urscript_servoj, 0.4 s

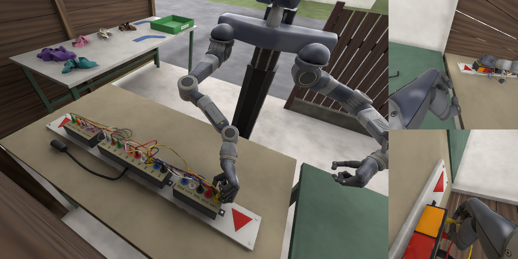R joints -1 72 -92 59 9 -40 12, 692 91 868, 80 -29 -53, 37 93 4, 0, tips 17 36 106, 18 57 109, 6 45 63, -10 43 56, -22 41 51. L joints 105 69 -87 79 130 -71 -14, 395 428 921, 7 -82 -57, -100 -9 0, 11, tips 17 -29 107, 17 -66 108, 7 -43 74, -10 -40 66, -21 -40 59. Torso joints 513. Base. Camera 996 136 1482, -64 -32 -70, -50 87 6
servoj([-0.0105, 1.2533, -1.6102, 1.0265, 0.1521, -0.7021, 0.2046]) # right
rq_move(254) # right
set_thumb([0.017, 0.036, 0.106]) # right
set_index([0.018, 0.057, 0.109]) # right
set_middle([0.006, 0.045, 0.063]) # right
set_ring([-0.010, 0.043, 0.056]) # right
set_little([-0.022, 0.041, 0.051]) # right
servoj([1.8383, 1.2063, -1.5119, 1.3757, 2.2766, -1.2402, -0.2418]) # left
rq_move(226) # left
set_thumb([0.017, -0.029, 0.107]) # left
set_index([0.017, -0.066, 0.108]) # left
set_middle([0.007, -0.043, 0.074]) # left
set_ring([-0.010, -0.040, 0.066]) # left
set_little([-0.021, -0.040, 0.059]) # left
set_torso([0.513])
set_base([0.000, 0.000, 0.0000])

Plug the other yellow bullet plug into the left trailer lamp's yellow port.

servoj([-0.0122, 1.2532, -1.6086, 1.0277, 0.1505, -0.7022, 0.2069]) # right
rq_move(243) # right
set_thumb([0.017, 0.032, 0.107]) # right
set_index([0.018, 0.060, 0.109]) # right
set_middle([0.006, 0.044, 0.063]) # right
set_ring([-0.010, 0.044, 0.056]) # right
set_little([-0.021, 0.041, 0.051]) # right
servoj([1.8380, 1.2056, -1.5122, 1.3748, 2.2764, -1.2402, -0.2423]) # left
set_thumb([0.017, -0.028, 0.106]) # left
set_little([-0.022, -0.040, 0.059]) # left
set_base([0.000, 0.000, 0.0004])
